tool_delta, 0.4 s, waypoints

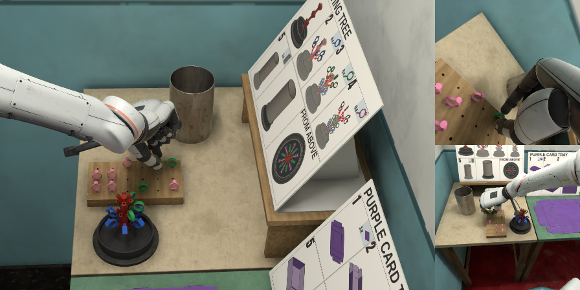R -65 1100 1100, 35 93 10, -5 -9 99, 0, tips 22 51 176, 23 82 178, 9 62 105, -14 57 94, -30 55 84. Base. Camera 1157, 4 69 72, 100 -6 0

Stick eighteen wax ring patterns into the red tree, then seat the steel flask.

R502499505500500500499t500502500i500497500m500500500r500500500l500500500 B500500500
